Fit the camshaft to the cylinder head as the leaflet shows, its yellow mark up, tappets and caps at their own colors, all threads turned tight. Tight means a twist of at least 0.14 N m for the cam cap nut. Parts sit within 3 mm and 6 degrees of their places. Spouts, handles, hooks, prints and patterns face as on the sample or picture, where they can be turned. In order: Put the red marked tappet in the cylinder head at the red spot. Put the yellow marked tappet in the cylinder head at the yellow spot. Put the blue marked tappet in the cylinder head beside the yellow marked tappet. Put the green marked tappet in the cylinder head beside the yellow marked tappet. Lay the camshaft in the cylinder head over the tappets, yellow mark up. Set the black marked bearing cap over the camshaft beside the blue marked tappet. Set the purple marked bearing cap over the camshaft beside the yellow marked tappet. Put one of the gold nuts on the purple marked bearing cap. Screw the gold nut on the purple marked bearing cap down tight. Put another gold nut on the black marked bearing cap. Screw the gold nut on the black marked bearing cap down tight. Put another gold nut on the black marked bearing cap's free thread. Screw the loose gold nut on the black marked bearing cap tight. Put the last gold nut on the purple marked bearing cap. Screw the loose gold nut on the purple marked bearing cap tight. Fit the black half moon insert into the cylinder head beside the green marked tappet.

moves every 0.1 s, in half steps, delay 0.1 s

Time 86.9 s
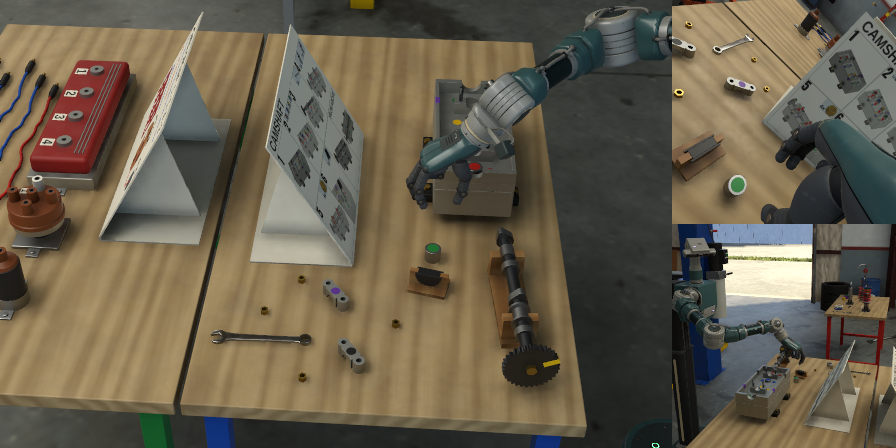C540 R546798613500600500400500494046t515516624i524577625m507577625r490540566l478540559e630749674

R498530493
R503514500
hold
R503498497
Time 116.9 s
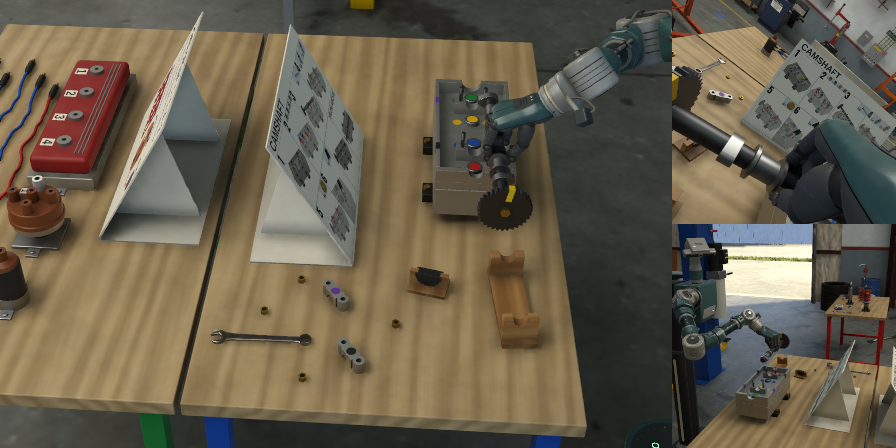C540 R571778626481598497402482505000t515536624i516558625m506545562r490543556l478542551e652755694

R492486592498504493500e545464547
R492486589498502493500e543462543
R491484590498502493500e541464536
R492484589498504493500e537466530
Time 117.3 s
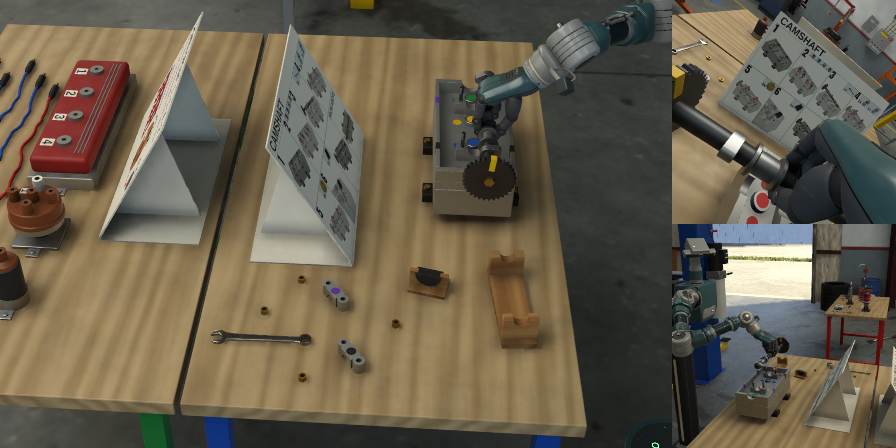C540 R569777646487599496401487507000t516537624i516559625m506545562r490543556l478542551e661748702

R493490585498504493500e532472524
R493496575498502493500e526478519
R495510550e521492512
R498522524e512500504
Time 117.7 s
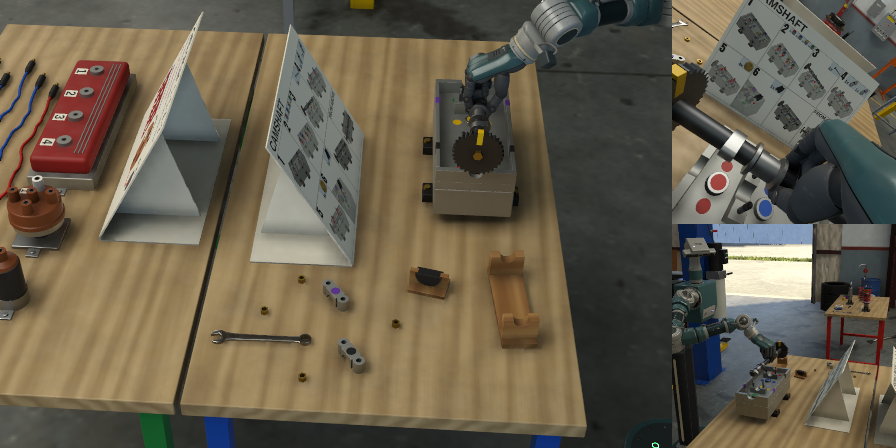C540 R567779662492599494401492509000t516537624i516559625m506545562r490543556l478542551e667743706

R502522504e509506502
R504510498e503504500
R505498497
R503490497
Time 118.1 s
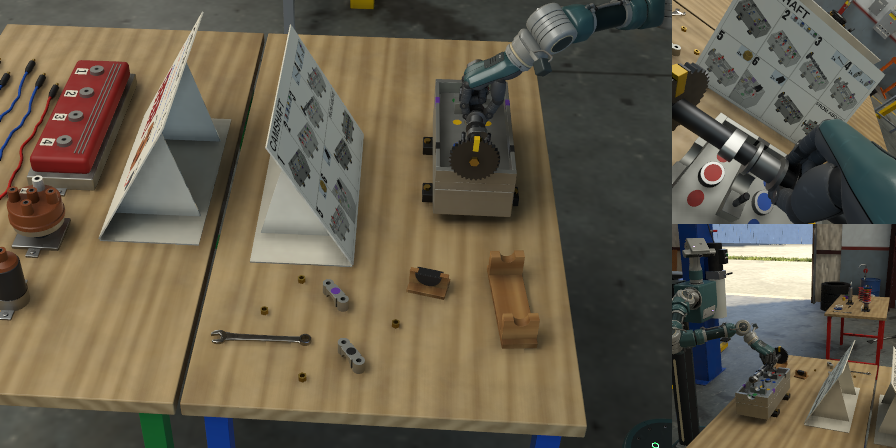C540 R567784663492600495401492509000t516537624i516559625m506545562r490543556l478542551e668745706

hold
R503490497
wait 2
Rt503532484i506471485
R504486495
hold
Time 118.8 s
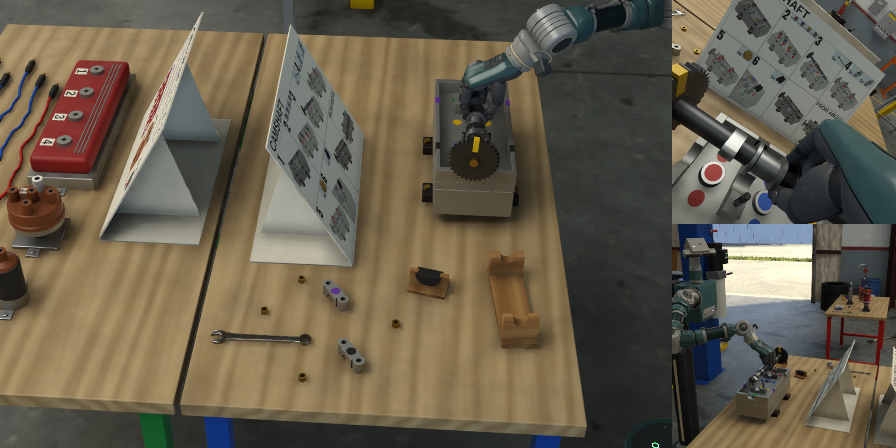C540 R567784663492600495401492509000t516537624i516559625m506545562r490543556l478542551e668745706

R503488497
hold
hold
R504492498499496502500
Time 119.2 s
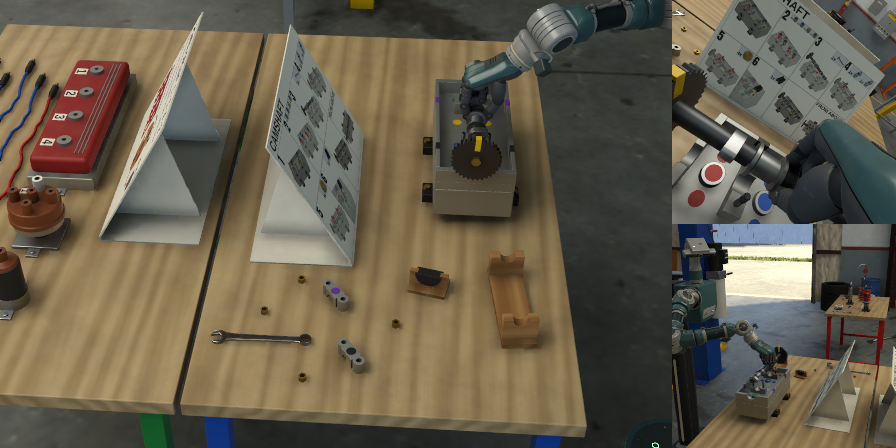C540 R567784663492600495401492509000t516537624i516559625m506545562r490543556l478542551e668745706

R504496498499494502500
R504512498
R504526498498496499500
R504526498
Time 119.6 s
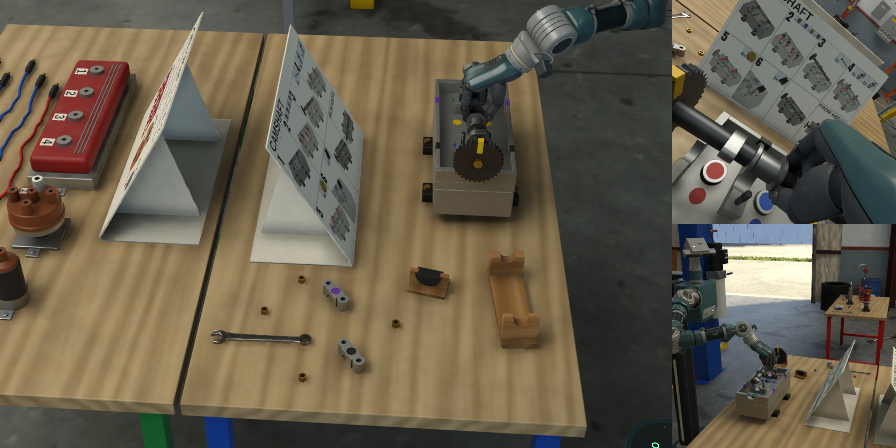C540 R568788663492599494401492506000t515537624i516559625m506545563r490543556l478542551e669746706

R503514497
R504502495
hold
hold
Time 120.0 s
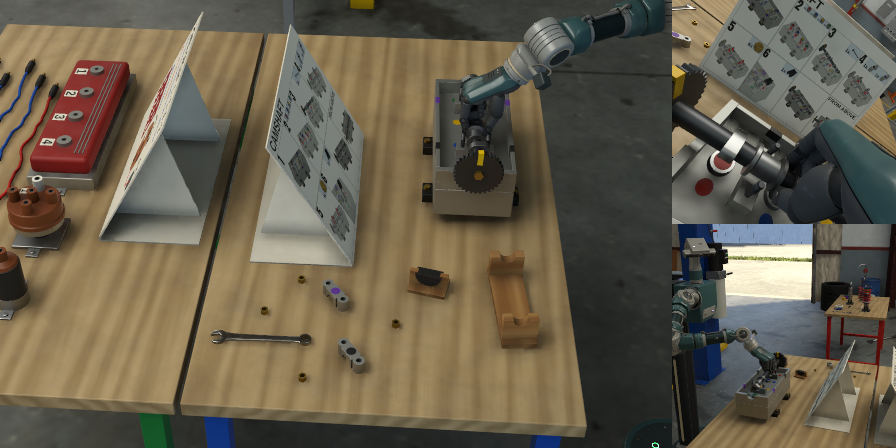C540 R568793663492599493400493505000t515537624i516559625m506545562r490543556l478542551e670747706

hold
hold
R501488498
R501486498
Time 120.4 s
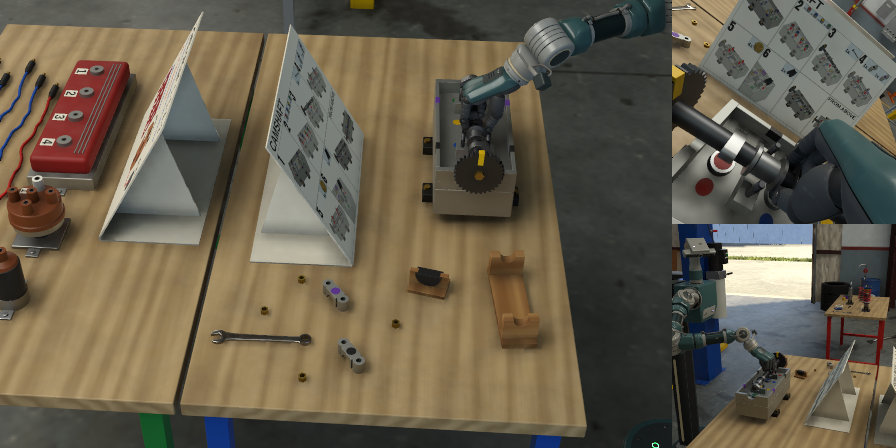C540 R568792663492599493400493505000t515537624i516559625m506545562r490543556l478542551e670747706

hold
hold
hold
R503494497502502501500
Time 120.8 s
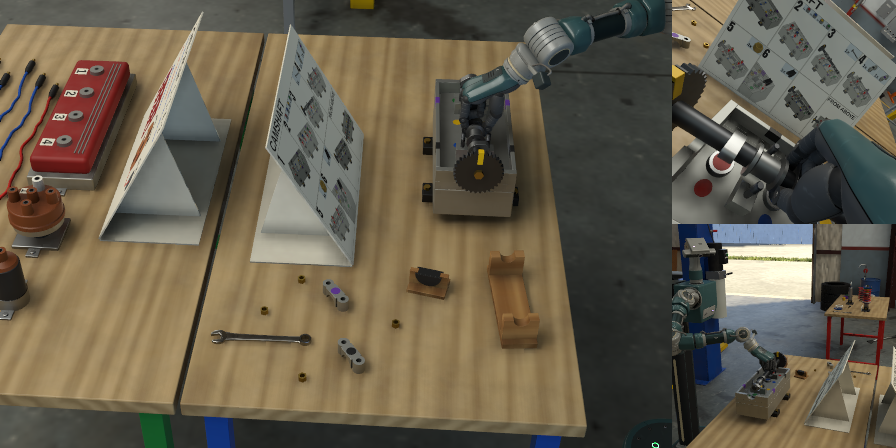C540 R568792663492599493400493505000t515537624i516559625m506545563r490543556l478542551e669747706

R503500497
R504504495502502501500
R503504497
R504504498
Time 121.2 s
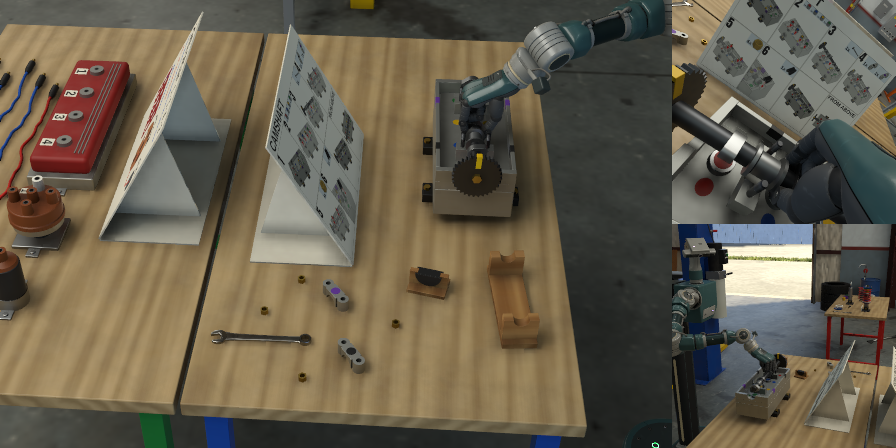C540 R567795663492600495401492506000t515537624i516559625m506545562r490543556l478542551e669748705

R504504498
R503500500
R501498498499500502500
hold
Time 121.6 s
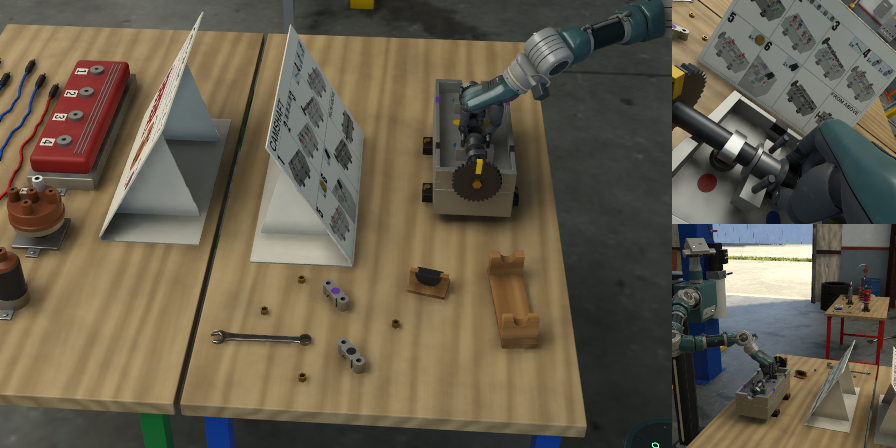C540 R568797663491599494401492506000t515537624i516559625m506545562r490543556l478542551e670749705

hold
hold
R503498497t502517494i503484494
Rt500501500i500499500
Rt500499500i500501500
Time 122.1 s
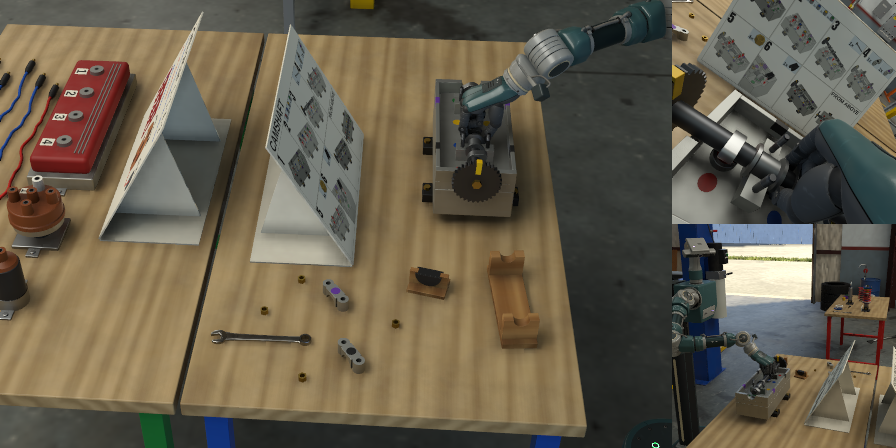C540 R568798663491599494401491506001t515536624i516559625m506545562r490543556l478542551e670749705

Rt500499500i500501500
R503498497501500498500t500500499i500501499
Rt500500499i499502499
Rt500491499i499509500m500498503r500498504l500498503
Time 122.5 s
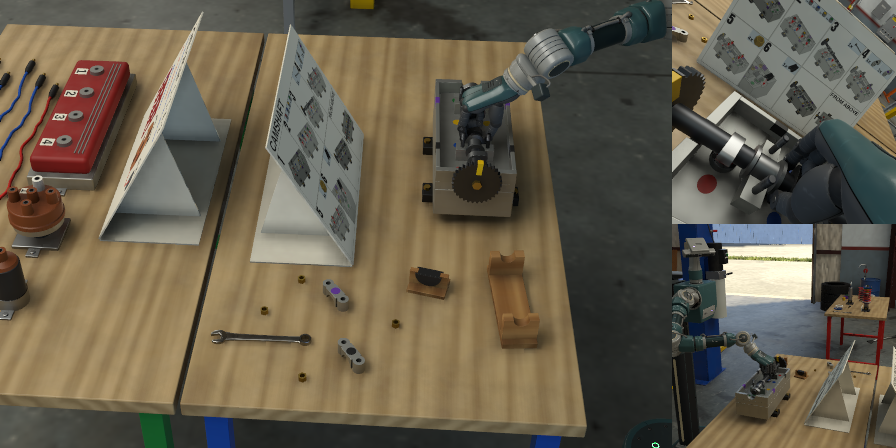C540 R567797663491599495401491506006t515532624i516562625m506545562r490543556l478542551e669749705

R504500498t500484499i499517500m500499507r500499504l500499503
Rt500482500m500499505r500498507l501498506
Rt500490500i500507500m500500506l501500504
Rt500497501m500500506r500500504l500500503
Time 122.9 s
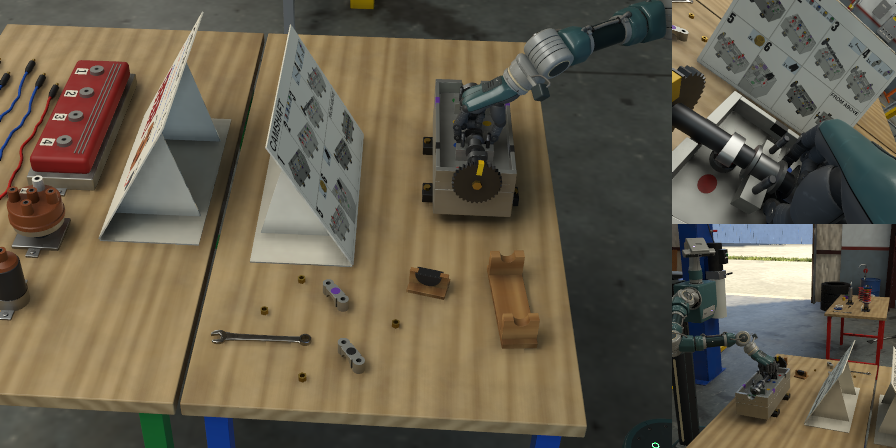C540 R567797663491599495401491506029t515516624i515578625m506544568r490541561l478540555e669749705

Rr500500502l500500502
Rr500500502
Rt500501500m500500502
Rm500500502l500500501
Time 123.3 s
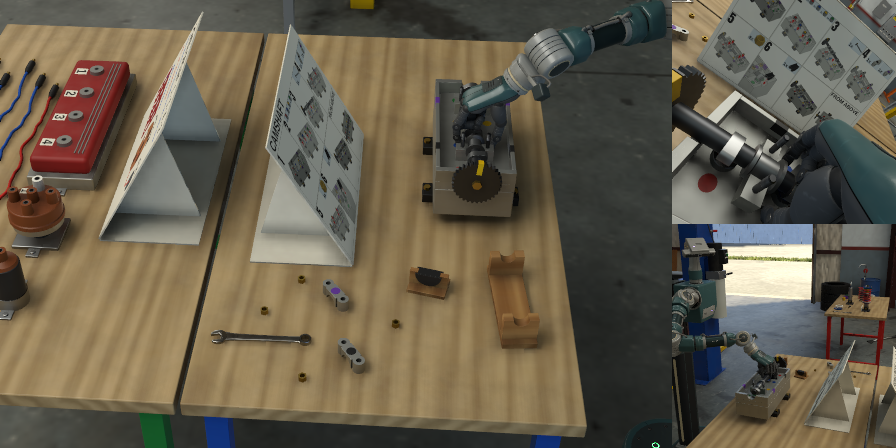C540 R568797663491599495401491506030t515516625i515577625m506543573r490541565l478540558e669749705

Rr500499501
Rm500501502
Rl501499501
R501498498
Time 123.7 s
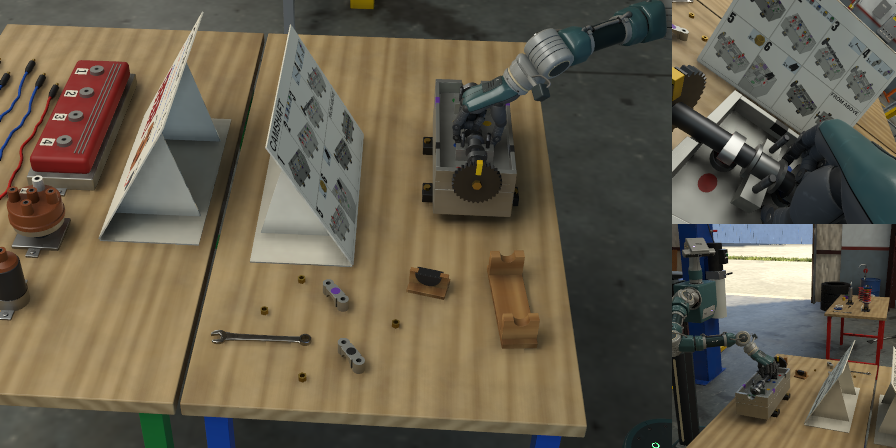C540 R568797663491599495401492506029t515516624i515577625m506544575r490540566l478540559e669749705

R501496498503500497500
R500490497505500497500
R501486496507500495500
R501486496507502495500m500500499
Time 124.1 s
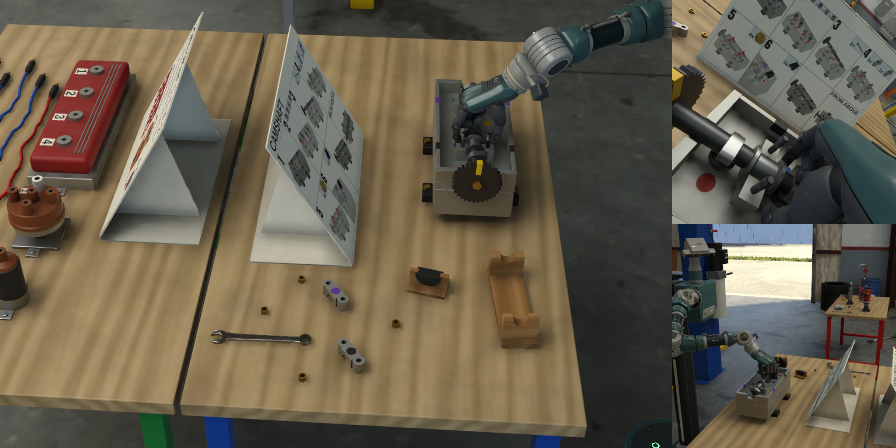C540 R567796663494600498400494506029t515516624i515577625m506544575r490540566l479539560e668749705

R501490496507502495500
hold
hold
hold
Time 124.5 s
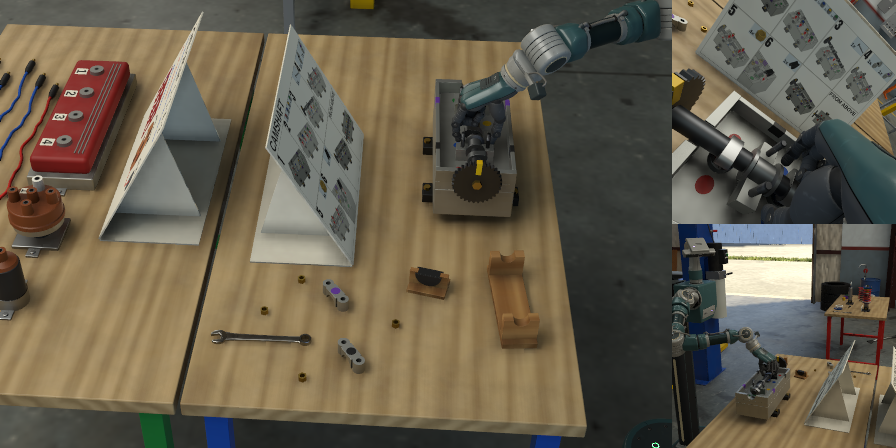C540 R567795663496600501400496507029t515516624i515577625m506544574r490540566l479539560e666749704

Rt500504500i500496500
Rt500510500i500491500
Rt500512500i500489500
Rt500511500i500489500
Rt500511500i501489500
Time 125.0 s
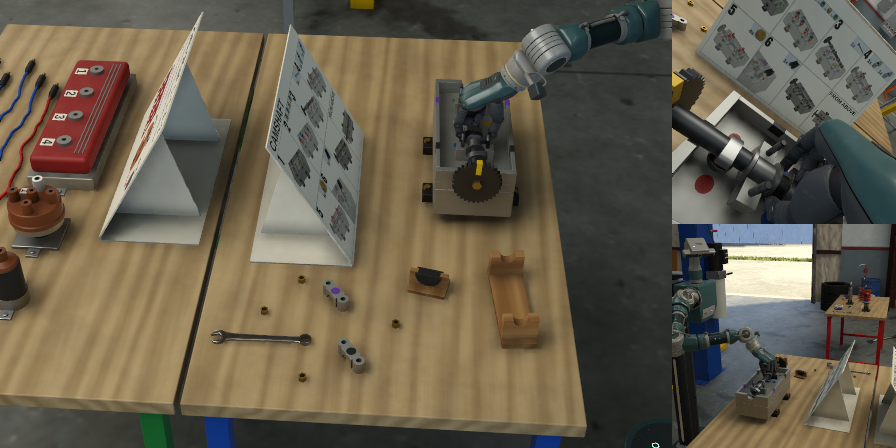C540 R567795663496600500400496507013t515528624i515567625m506544574r490540566l479539560e666749704

Rt501505499i501495499
Rt501516495i502485495m500500497r500501498l500500498
Rt503527488i505474488r500500497
Rt504532485i506469485m500500497r500500497l501500497
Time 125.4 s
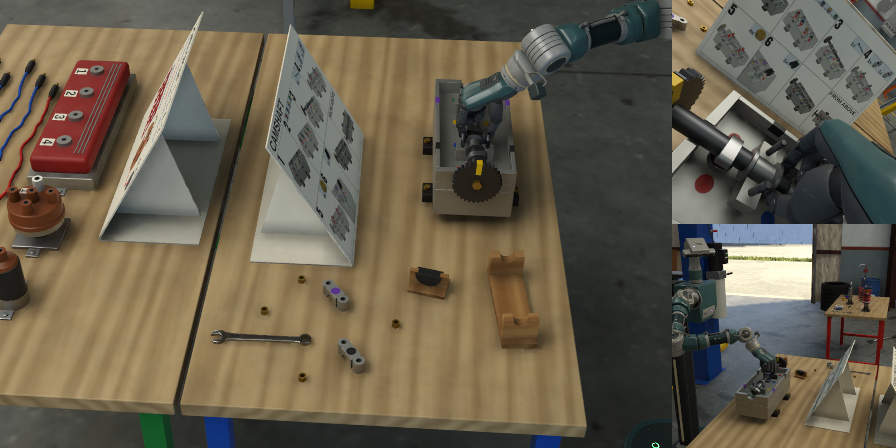C540 R567795663496600500400496507007t515531624i515563625m506544572r490540564l479539558e666749704

Rt503533485i506468485m500500497r500500497
Rm500500497r500500497l501501497
Rm500500497r500500497
Rm500500497r500500497l500500498
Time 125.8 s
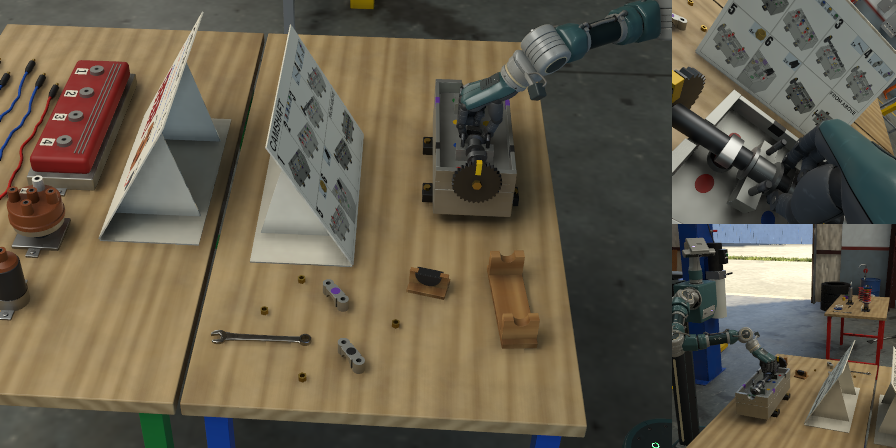C540 R568795663496600500400496507006t516532624i516562625m506544569r490540561l479540555e666749704

Rt502520493i503480492m500500499r500500499l500500499
Rt500504499i500496499m500500501r500500501l500500501
Rt500499500i500501500m500500502
Rt500499500i500501500
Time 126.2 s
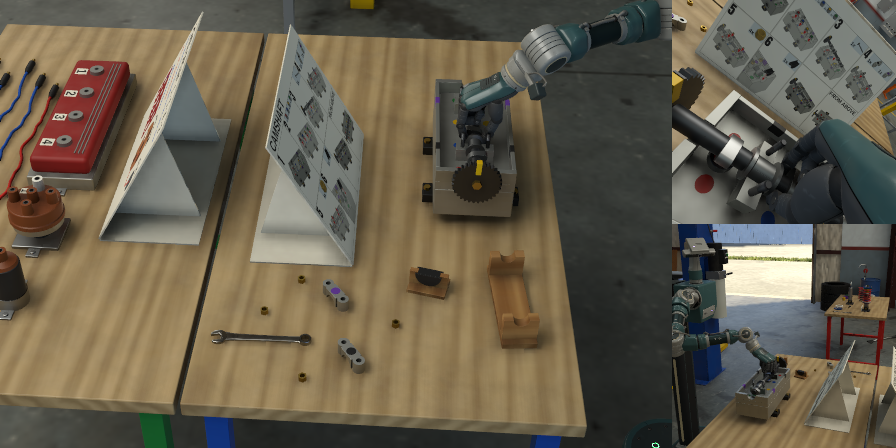C540 R567795663496600500400496507009t515530624i516564625m506544569r490540561l479540555e666749704

Rt500499500i500502500
Rt500498500i500502500
Rt500492500i500508500m500500502r500500502l500500501
Rt500486499i500511500m500499503l500499502
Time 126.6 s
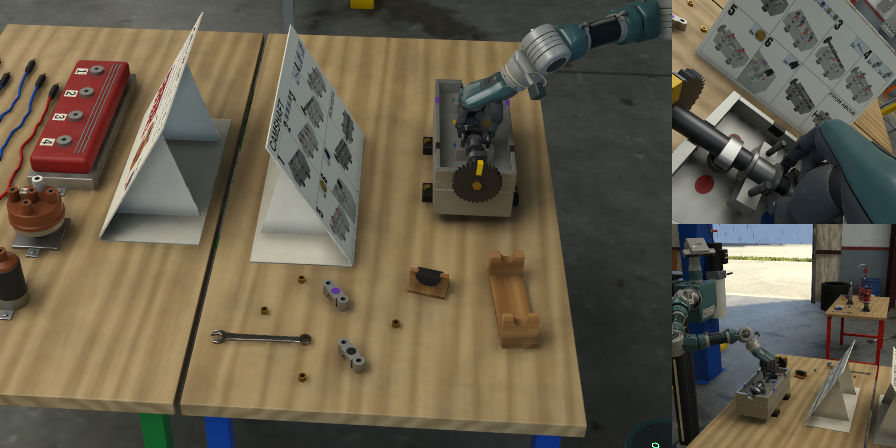C540 R567795663496600500400496507014t515527624i516567625m506544570r490540562l479540556e666749704

Rt500489500i499509500m500499503r500500502l500499503
Rt500495500m500500503r500500502
Rr500500502l500500502
hold
Rr500500502
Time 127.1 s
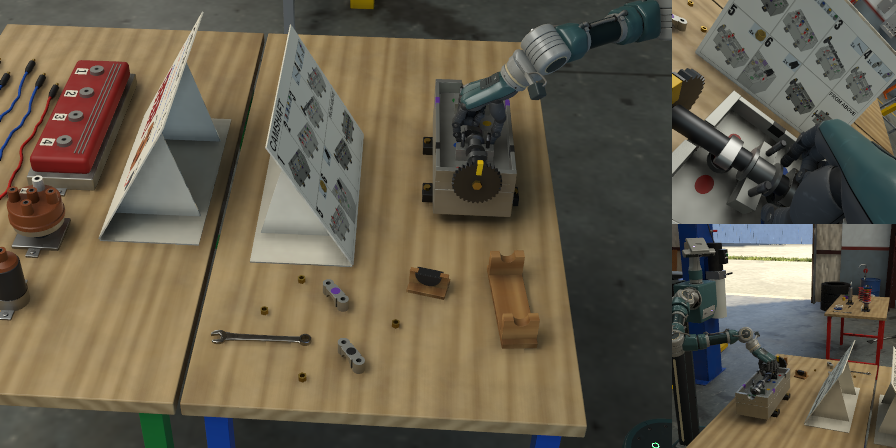C540 R567795663496600500400496507028t515517624i515576625m506544574r491540566l478539559e666749704

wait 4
R503500497
hold
hold
hold
R501490498
R503480497
R504466498e499482507
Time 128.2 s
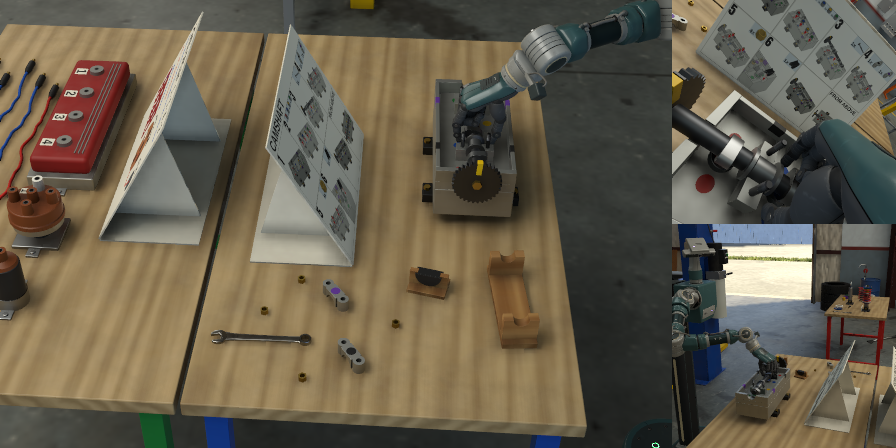C540 R567794663496600500400496507028t515517624i515576625m506544574r491540566l478539559e666748704

R504456498
R503444497
R495438493500504500500
R467450481500518500500
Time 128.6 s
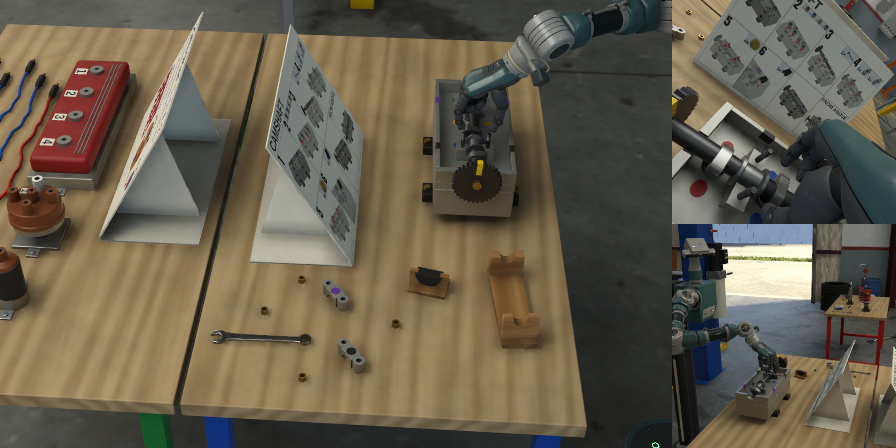C540 R568784663496600501400496507028t515517624i515576625m506544574r491540566l478539559e665745705

R435470465500536500500
R417488456500544500500
R416496455500546500500
R429498463502540501500
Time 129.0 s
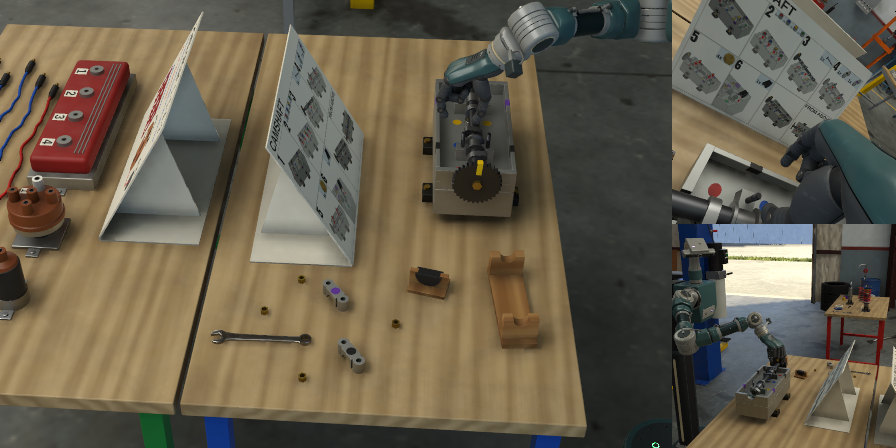C540 R554779656497600501405497532028t515517624i515576625m506544574r491540566l478539559e645749691

R446498471502532501500e436498440
R465498479502522501500
R479496485502514501500
R491498492
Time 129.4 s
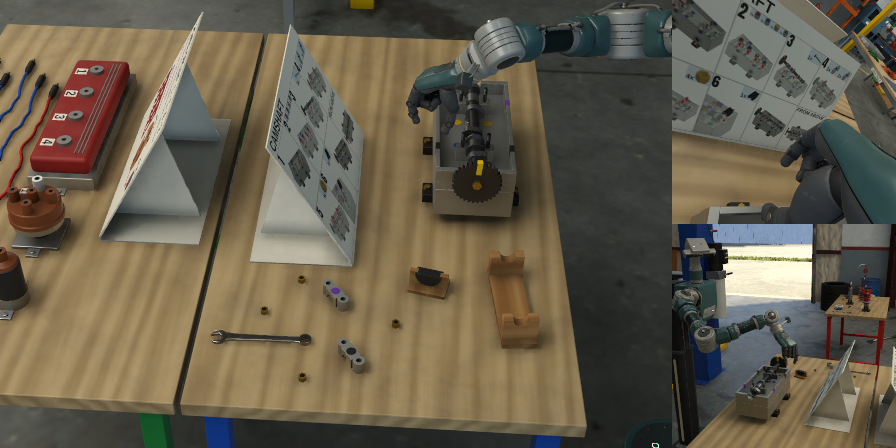C540 R543779651497600502414496551028t515517624i515576625m506544574r491540566l478539559e635749682

hold
hold
hold
B501502500
B503508500
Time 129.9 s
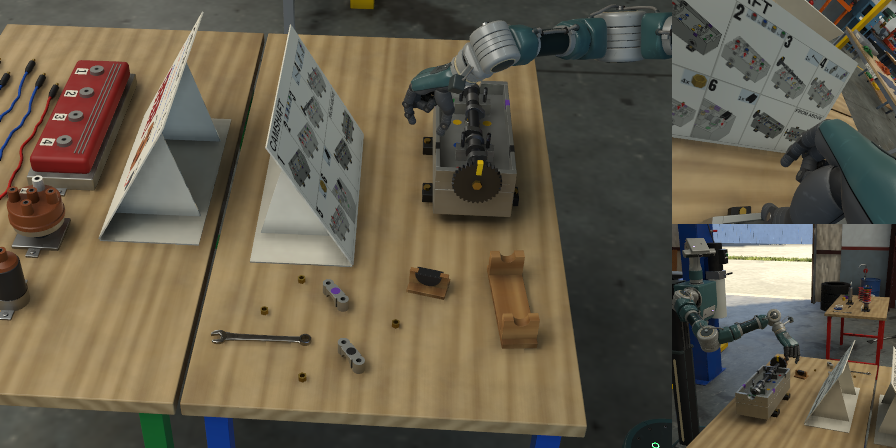C540 R542779650497600502415496552028t515517624i515576625m506544574r491540566l478539559e635749681

B505517500
B507527500
B509536500
B512544500
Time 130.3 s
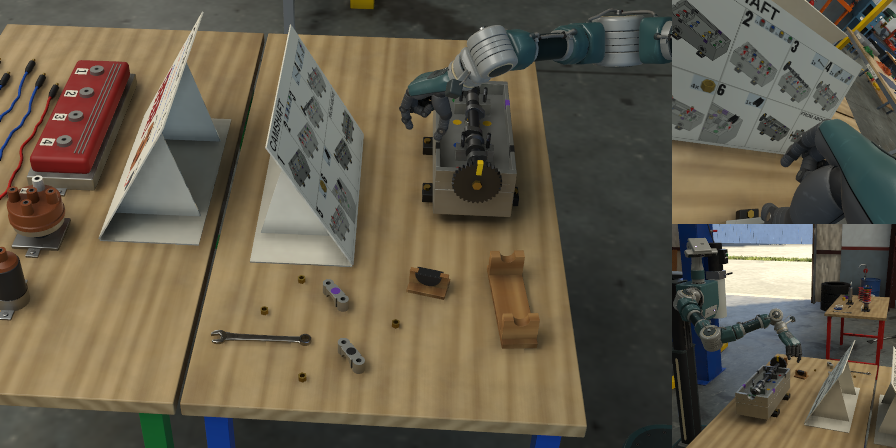C540 R540779643497600502415496552028t515517624i515576625m506544574r491540566l478539559e631749671

B514550500
B515556500
R503500500500502500500 B516561500
B517565500
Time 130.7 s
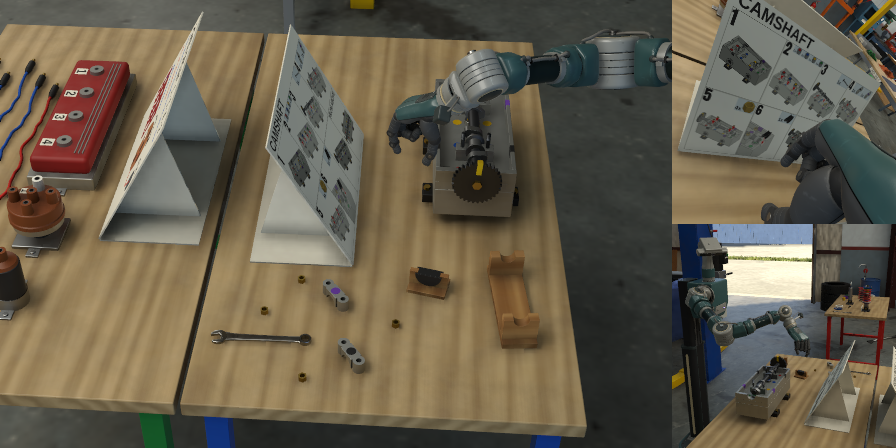C540 R532779621497600502415496552028t515517624i515576625m506544574r491540566l478539559e623749648

R503498497 B518568500
B518569500
R501498498 B519569500
B518567500
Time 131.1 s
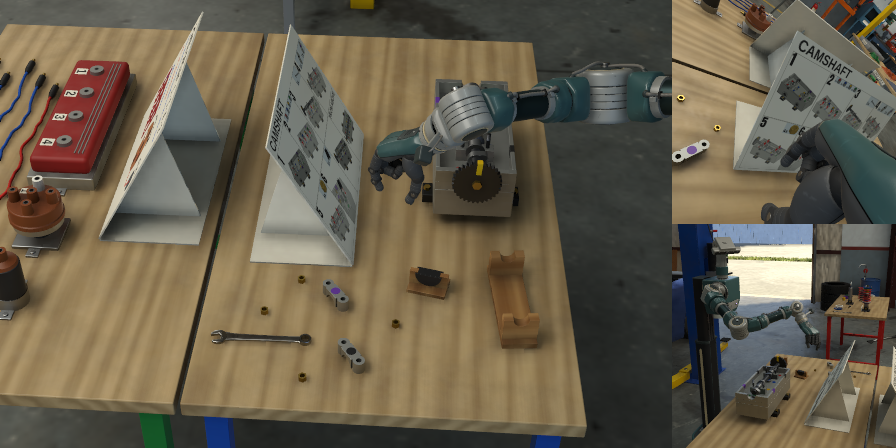C540 R523779593497600502415496553028t515517624i515576625m506544574r491540566l478539559e614749620

B518565500
B516561500
B515557500
B513551500
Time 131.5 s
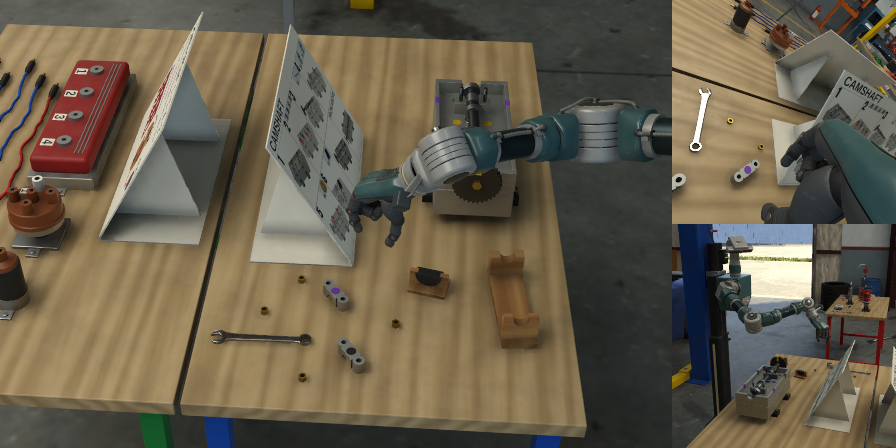C540 R514779566497600502415496553028t515517624i515576625m506544574r491540566l478539559e605749594

B512544500
B510536500
B508527500
B505518500
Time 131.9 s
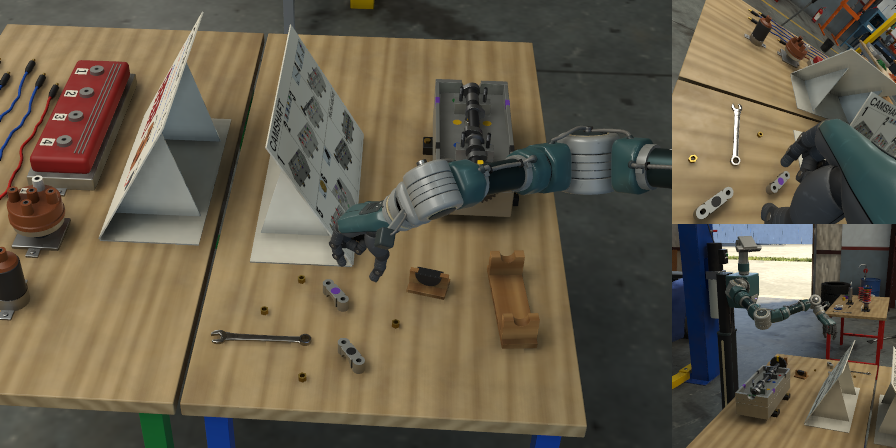C540 R508779548497600502415496553028t515517624i515576625m506544574r491540566l478539559e600749578

B502509500
hold
hold
hold
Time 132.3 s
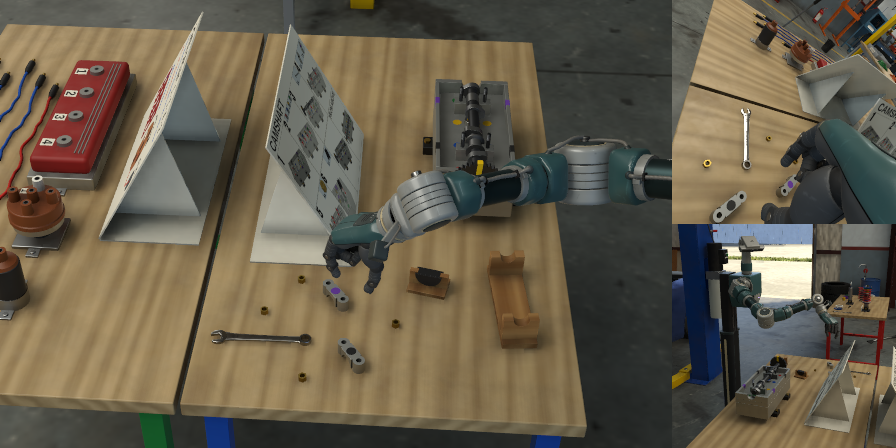C540 R507779545497600502415496553028t515517624i515576625m506544574r491540566l478539559e599749576

hold
hold
hold
hold
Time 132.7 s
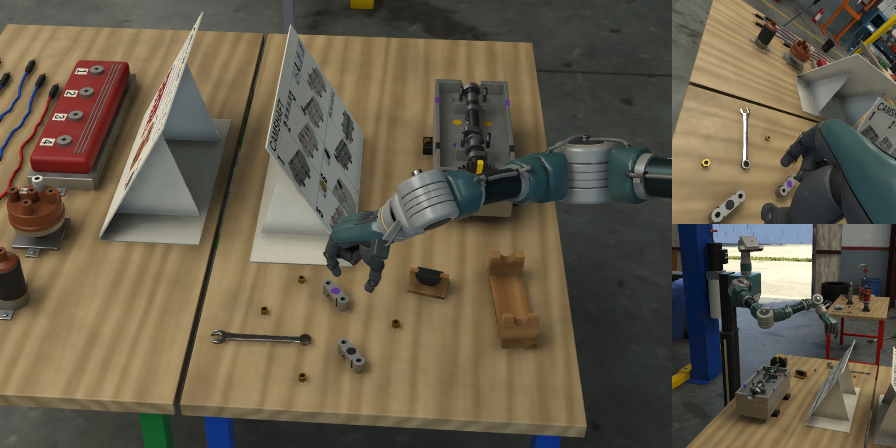C540 R507779545497600502415496553028t515517624i515576625m506544574r491540566l478539559e599749576

hold
Ri500501500
Rt500496501i501506501m499499506
Rt500487502i503513502m498506526
Rt500478500i505522500m499531545
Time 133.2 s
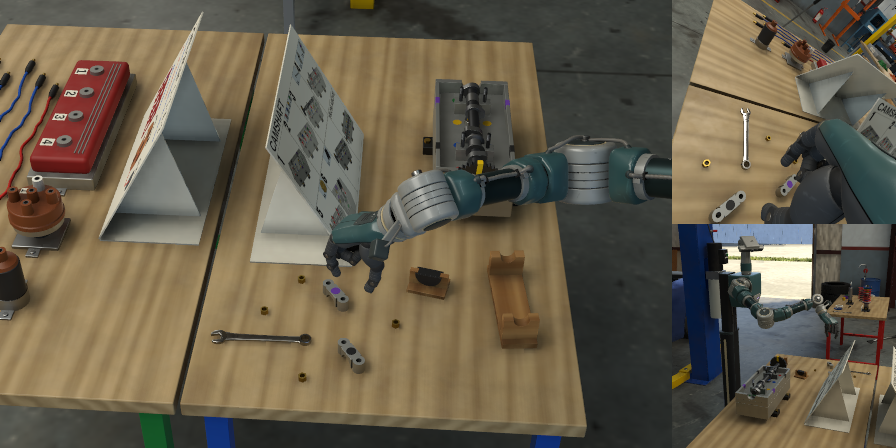C540 R507779545497600502415496553031t515515625i515580626m506543578r491540566l478539559e599749576

Rt500476498i506520499m497557543
Rt500483497i506514498m499549524
Ri504508498m503532505
Rm503515500
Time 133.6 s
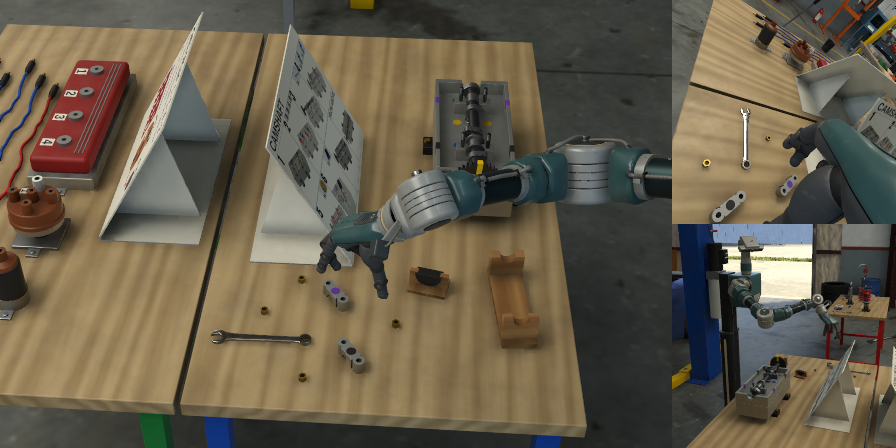C540 R507779545497600502415496553095t515490624i523603625m504596626r491540566l478539559e599749576

hold
Rm501504500
R503500497t500508501i500498500m500497499
R501506498500506500500t500510501i500496500m500491499
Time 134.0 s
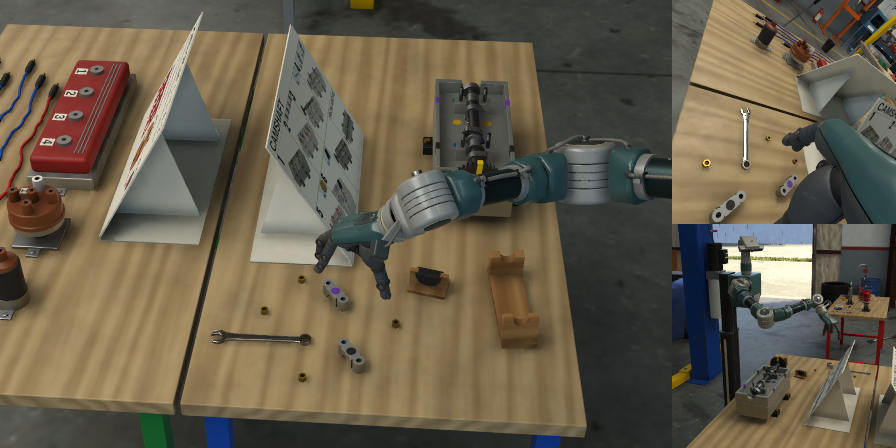C540 R507779545497600502415496553096t515488623i523604625m506606625r491540566l478539559e599749576

R501516498500512500500t500508501i500497500m500495500
R502534501498524499500m500494500
R502552504498534499500i501503498
R501570506497546497500i501504498m500497500
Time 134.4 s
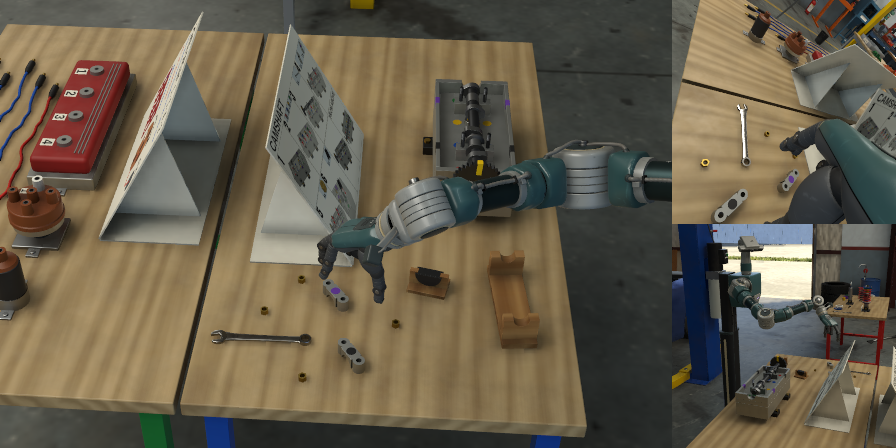C540 R507784546498600502422497563084t515497624i523595627m506598625r491540566l478539559e598752572

R501582506497552497500t500503500i501507498
R502582504498542499500t500509501i500504499m500496501r500501498l500500499
R503574503500528500500t500499500i500503498m500499500r499500500l500500501
R502552501500514500500t500497500i500502499
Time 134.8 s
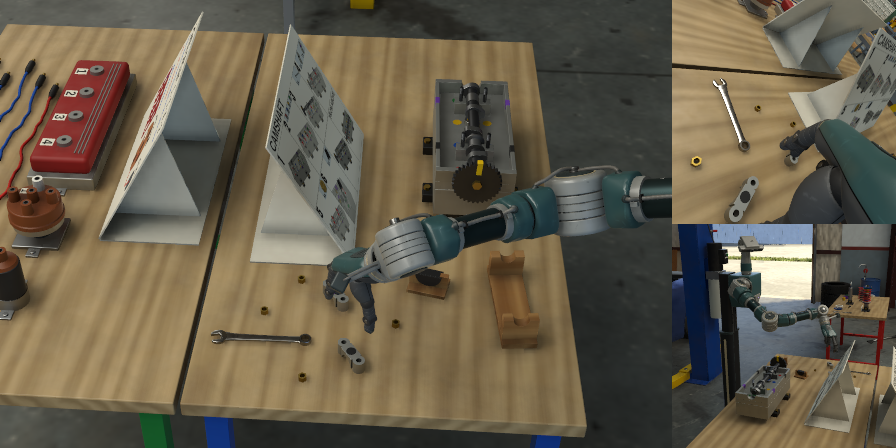C540 R507801547500600500446500584079t515502625i524598627m506595625r490540565l478539559e596759564

R501532498m500502500r500500501e498504490
R501512498
Rl501500500
hold
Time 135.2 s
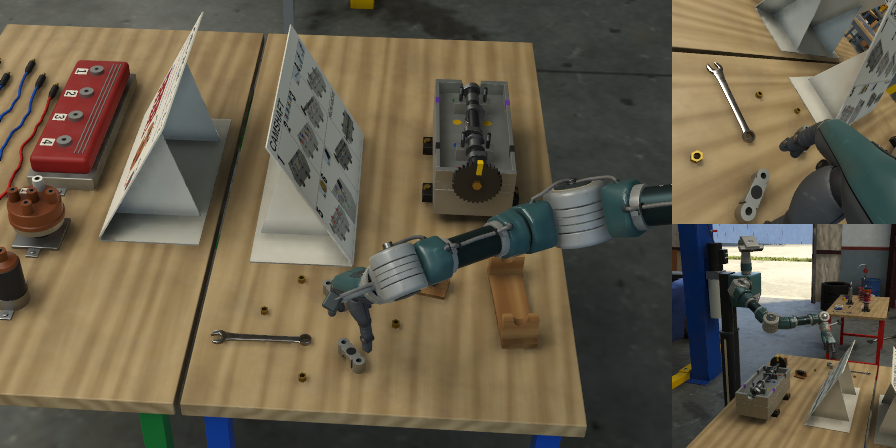C540 R507807547500600500449500586083t515498625i523595627m506596625r490540566l479539560e596759563

Rt500506501i500505499m500496500r500500499l500500499
R501500498t500515501i500501500m500492500r500500497l500500497
R503508497t501523501i500496501m500489500l501500497
R501520496t501517500m500493500r500500497
R502536494t500487499i500500498m500507500r500500502l500500502
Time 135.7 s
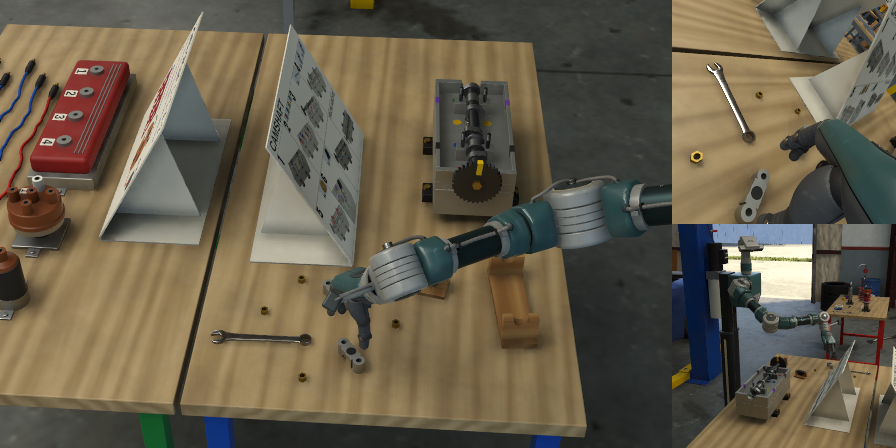C540 R507809547500600500449500586061t516515626i523595628m506587625r490540564l479539557e596760562

R502550494i500501498l500500502
R502552494500498500500i501503498
R500542497l500500501
R501532498
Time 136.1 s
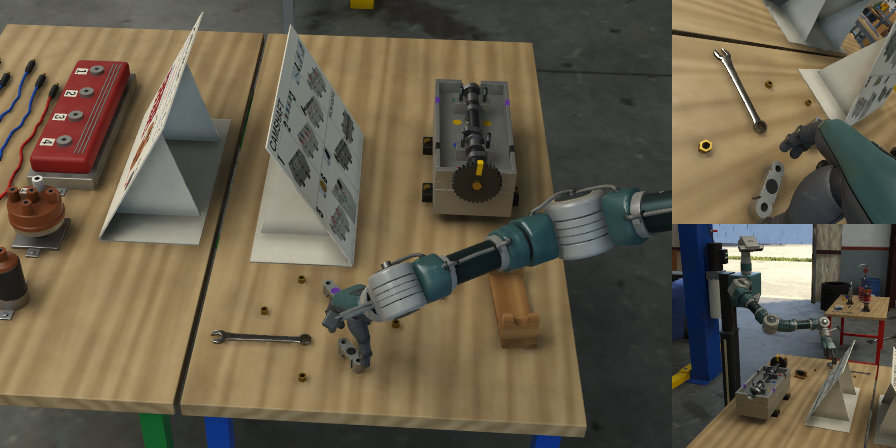C540 R507819546500600500449500586081t515499625i524595626m506595625r490540566l479539559e597763559

R503524497
R503512497
hold
hold
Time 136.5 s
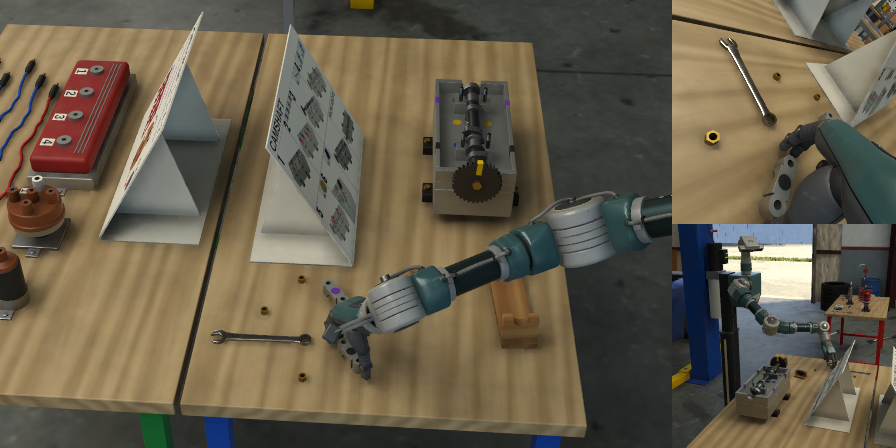C540 R507823546500600500448500586082t515498625i524595626m506595625r490540566l479539560e597765558

Rt500501500i500499500m500497500
R503498500t500507500i500494500m500492500
Rt500510500i500490500m500488500
Rt500510500i500490500m500488500
Rt500510500i500491500m500495500
Rt500501500i500502500m500499500
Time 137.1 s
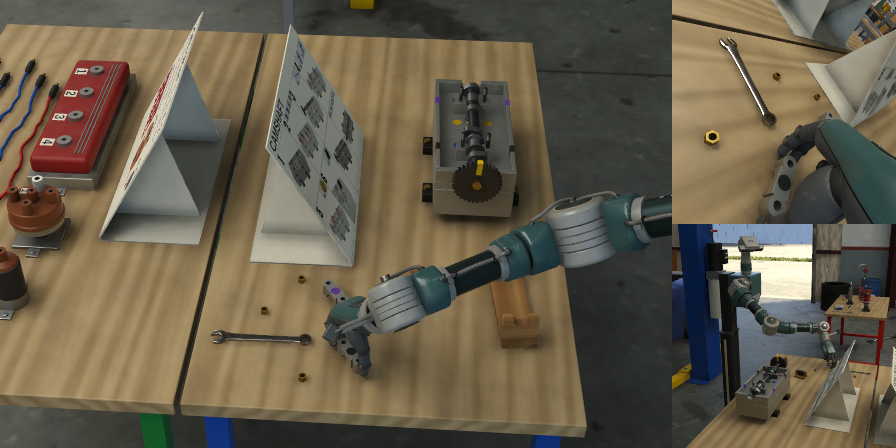C540 R507823547500600500448500586063t516507625i524585626m506584626r490540566l479539560e597765558

Rt500509500i499500500m500495499r500500498l500500498
Rt500517499i499496500m500490498r500500497l501500497
Rt500520498i499492499m500489498
Rt501521497i499491499m500486497r500500497l501501497
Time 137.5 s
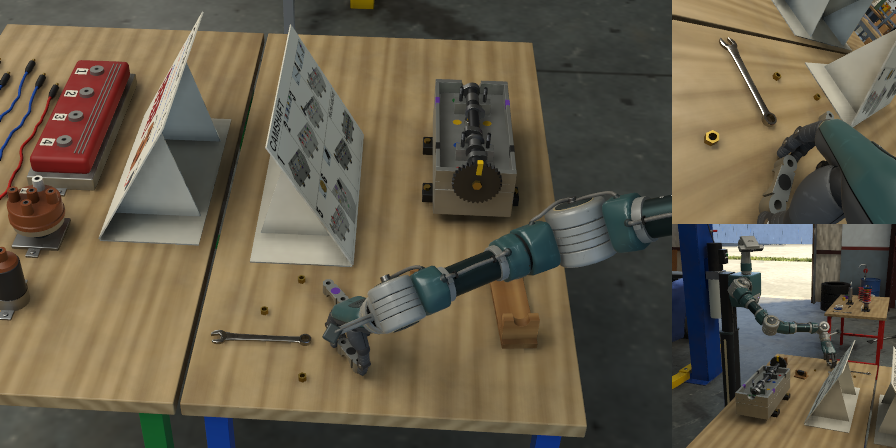C540 R507823547500600500448500586059t515510625i524583626m506585625r490540563l479539557e597765558

Rt501521497i499491499m500484497r500500497
Rt501521497i499492499m500483497l500500498
Rt500521497r500500497l500500498
R501496498
